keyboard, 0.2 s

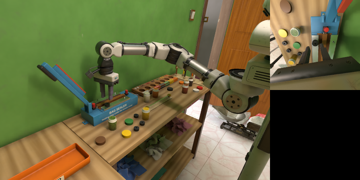R -121 370 715, 1 100 2, -87 0 50, 34. Base. Camera 495, 2 42 91, 100 -4 0

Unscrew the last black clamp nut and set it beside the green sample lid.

> f25 e6
